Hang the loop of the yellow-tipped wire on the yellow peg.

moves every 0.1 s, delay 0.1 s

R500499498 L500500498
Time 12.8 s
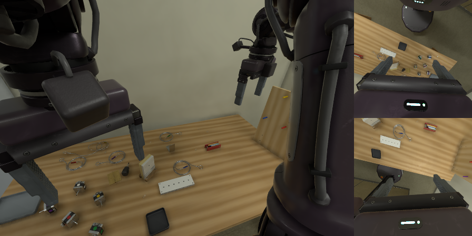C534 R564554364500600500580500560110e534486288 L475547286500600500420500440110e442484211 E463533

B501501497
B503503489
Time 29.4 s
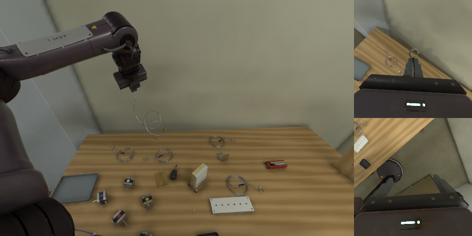C538 R652552231500600500588500453110e570484225 L455573400482580558585483550003e413524312 E528537

hold
B504496495
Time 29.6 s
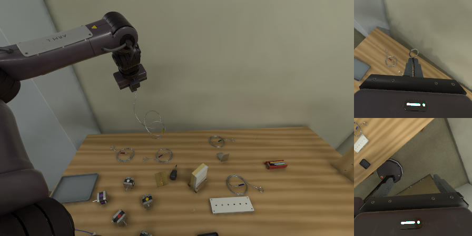C538 R652552231500600500588500453110e570484225 L455573400482580558585483550003e413524312 E528537

B511488486
B520479477
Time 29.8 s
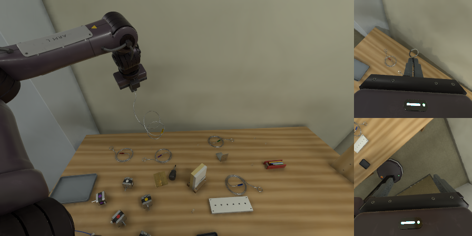C538 R652552231500600500588500453110e571484226 L455573400482580558585482550003e413524312 E528537

B527471468
B532464461
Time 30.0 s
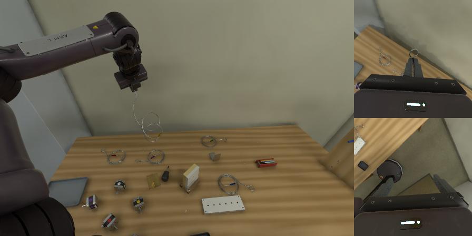C537 R653551231501600500588499453110e574484226 L456573400483580558585482550003e416523313 E528537

B537459455
B540455451
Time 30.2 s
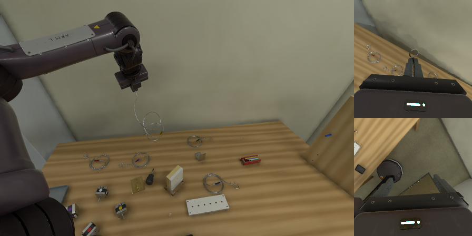C538 R653553231500600500588500453110e569484225 L456573400482580558585483550003e410523310 E528537

B541453448
B542453447
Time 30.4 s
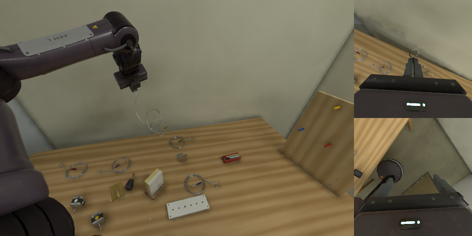C538 R652552231500600500588500453110e567484225 L455573400482580558585483550003e408523309 E528537

B541454448
B539456452
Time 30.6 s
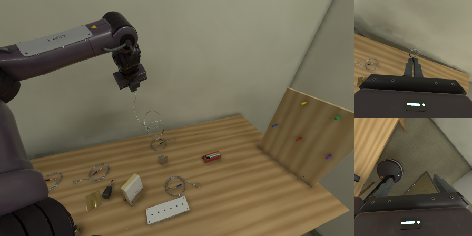C538 R652552231500600500588500453110e567484226 L455573400482580558585483550003e408523309 E528537

B535460456
L498498497501500499500 B531466462
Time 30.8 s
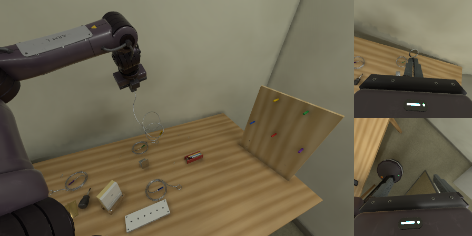C538 R652552231500600500588500453110e567484225 L455573400482580558585483550003e407523309 E528537

B525473470
B518481478
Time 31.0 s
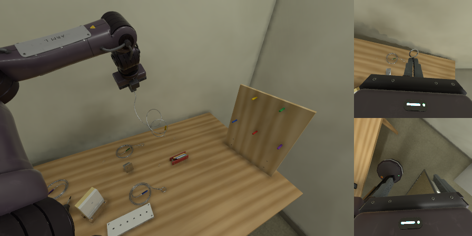C538 R651553230499600500588501453110e566484225 L454572399482579558585483550003e407524310 E528537

B510490487
hold
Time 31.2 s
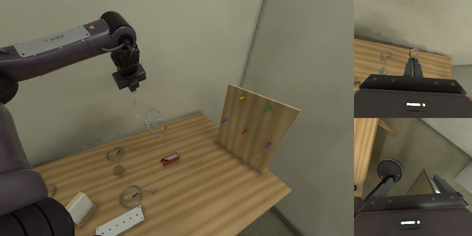C538 R651553231499600500588501453110e567484225 L454572399482579558585482550003e409524311 E528537

hold
hold
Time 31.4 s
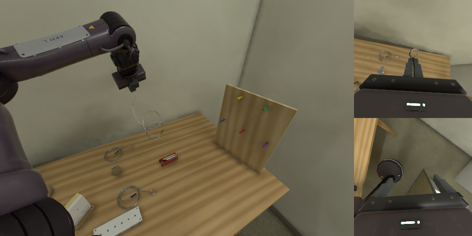C538 R651552231500600500588500453110e569484225 L454572400482579558585482550003e411524312 E528537

hold
hold
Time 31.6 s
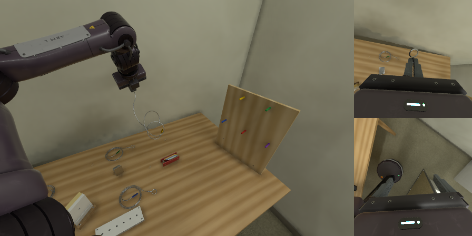C538 R652552231500600500588500453110e571484225 L455573400483579558585482550003e413524312 E528537

hold
hold
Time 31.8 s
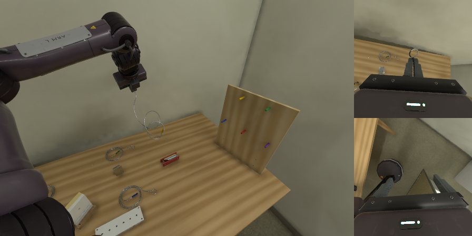C538 R652552231500600500588500453110e571484225 L455573400482579558585482550003e413524312 E528537

hold
hold
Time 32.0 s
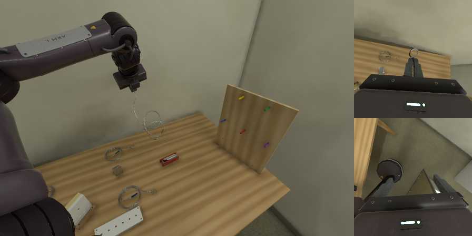C538 R652553231500600500588500453110e570484225 L455573400482579558585482550003e412524312 E528537

hold
hold
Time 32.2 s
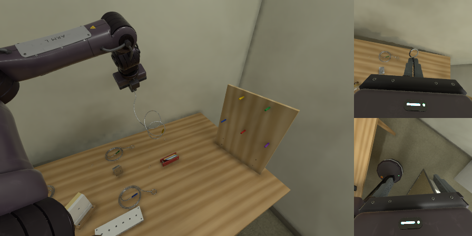C538 R652552231500600500588500453110e571484225 L455573400482579558585482550003e412524312 E528537

hold
hold
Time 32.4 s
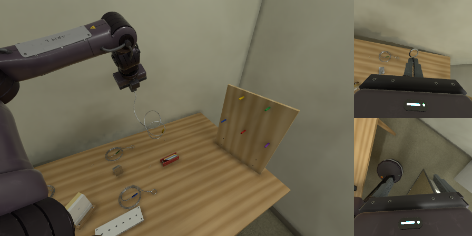C538 R652552231500600500588500453110e571484225 L455573400482579558585482550003e412524312 E528537

hold
hold
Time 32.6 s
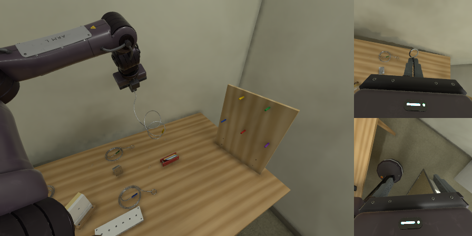C538 R652552231500600500588500453110e570484225 L455573400482579558585482550003e412524312 E528537

hold
L502499499502504501500
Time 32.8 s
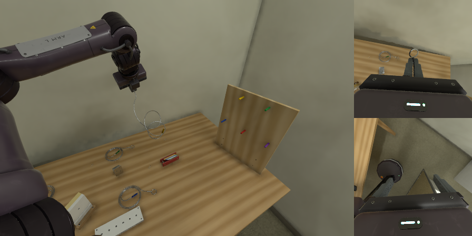C538 R652552231500600500588500453110e571484225 L455573400482579558585482550003e412524312 E528537

L504498499504508503500
L507498497505512505500
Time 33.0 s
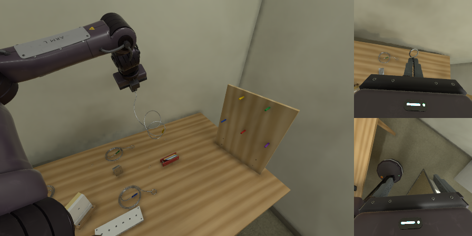C538 R652552231500600500588500453110e570484225 L456573400484578560587482546003e411524312 E528537

L512498496507515505500
L518497496508515504500
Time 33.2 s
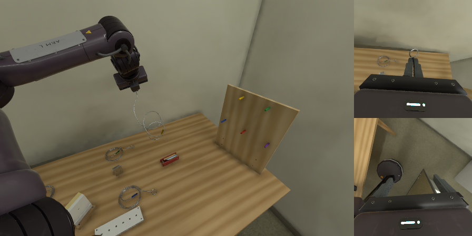C538 R652552231500600500588500453110e570484225 L458572400487575565592484536003e409526311 E528537

L523497494508516504500
L529498492508516504500
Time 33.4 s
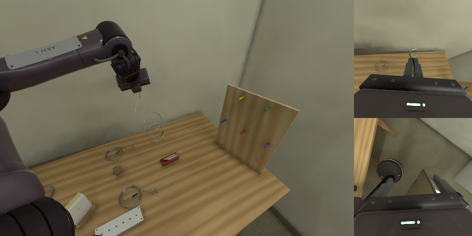C538 R652552231500600500588500453110e571484225 L462572399493570571596485524003e407528310 E528537

L533498492509516503500
L537498491509516503500
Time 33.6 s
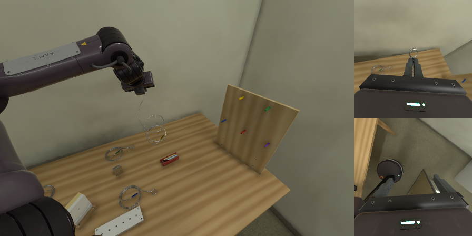C538 R652552231500600500588500453110e571484225 L469571397500565576599487511003e405530309 E528537

L539497490509516502500e500509504
L542496489510516501500e501511506
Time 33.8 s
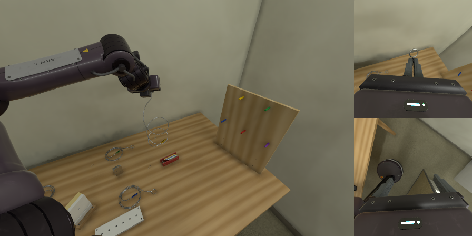C538 R652552231500600500588500453110e571484225 L478571395508560580599490498003e405532309 E528537

L545497488510516500500
L547497488509517500500
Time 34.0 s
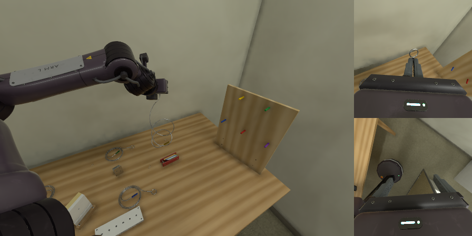C538 R652552231500600500588500453110e571484226 L487571393517554583598491485003e405534310 E528537

L548497489509517500500
L550498489509516499500
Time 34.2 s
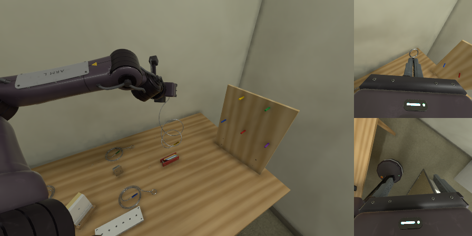C538 R652553231500600500588500453110e571484226 L498570391528548583596493472003e406535312 E528537

L551498489510516498500e512497509
L551501489510517497500
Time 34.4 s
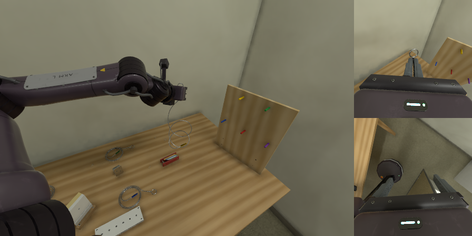C538 R652552231500600500588500453110e571484226 L509570389538542582592494460003e408534314 E528537

L550504489509517496500e513509513
L549508491508517496500
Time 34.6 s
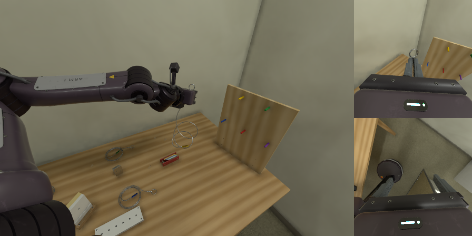C538 R652552231500600500588500453110e570484226 L521571386549535580586496449003e410534316 E528537

L548512493509517495500
L547515494509517495500
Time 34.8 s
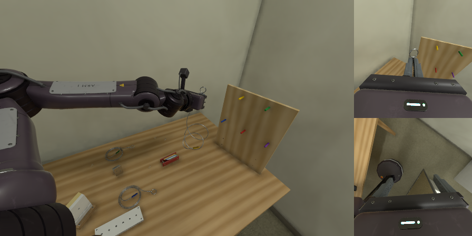C538 R652552231500600500588500453110e570484225 L532573385560529575578497438003e414536319 E528537

L545517495508516494500e526517519
L542517498507516494500
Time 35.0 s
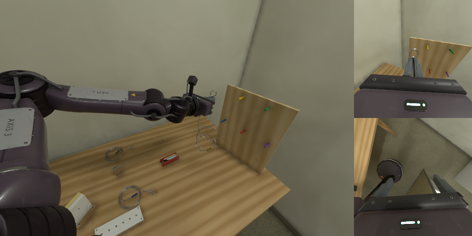C538 R652552231500600500588500453110e570484225 L543576383570522568570498429003e419538322 E528537

L538517500507516494500
L534514501507516493500
